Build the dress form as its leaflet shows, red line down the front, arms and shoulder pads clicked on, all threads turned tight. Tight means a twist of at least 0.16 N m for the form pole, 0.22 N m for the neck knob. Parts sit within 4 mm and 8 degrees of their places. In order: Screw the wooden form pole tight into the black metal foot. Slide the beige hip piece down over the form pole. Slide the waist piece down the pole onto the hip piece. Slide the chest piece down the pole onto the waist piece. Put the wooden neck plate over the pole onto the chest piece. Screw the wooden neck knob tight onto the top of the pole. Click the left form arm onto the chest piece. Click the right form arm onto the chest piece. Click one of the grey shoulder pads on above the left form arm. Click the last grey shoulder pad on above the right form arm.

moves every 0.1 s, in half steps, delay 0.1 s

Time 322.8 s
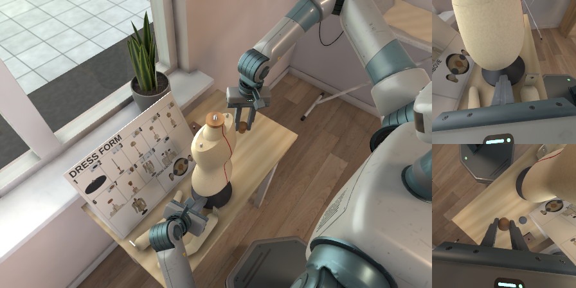C554 R532688405499600500401499486031e595593455 L501731355535565568589500454000e511719239

R483354469500432498500e497430474
R483354471500432500500e499434474
R481354469500432500500e495436472
R479356467500432500500e489440470
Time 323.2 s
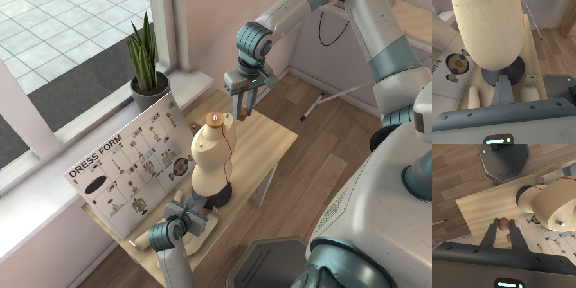C554 R529666400500600500413500451031e595582451 L501731355535565568589500454000e511719239

R475358463500432498500e479444465
R470360455500430498500e467446461
R464366447500430498500e457448457
R458374435500430500500e444450450
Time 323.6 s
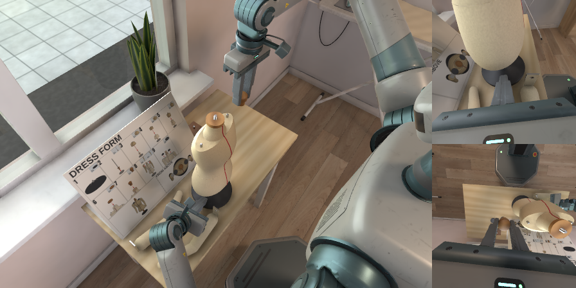C554 R526646396500600500433500426031e593572446 L501731355535565568589500454000e511719239

R451384424500428500500e430454444
R443400412500426500500e416462435
R435418404500424500500e406472431
R437448406500428500500e406486435
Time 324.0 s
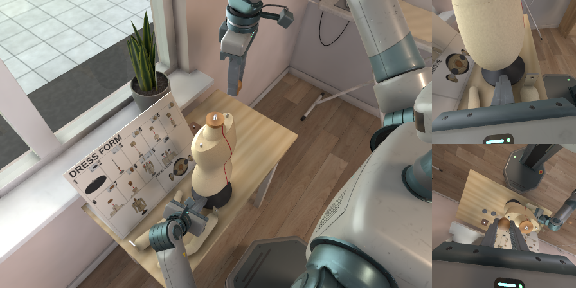C554 R518624384500600500471500404031e583565437 L501731355535565568589500454000e511719239

R445478416500432500500e414502447
R460512439500444500500e431518468
R473538459498456500500e450530486
R487548480498470502500
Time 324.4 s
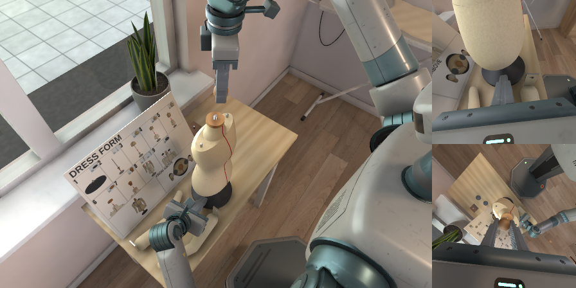C554 R509618370501600501508501400031e570563428 L501731355535565568589500454000e511719239

R496546492
R500532498
R502518500500498500500
hold
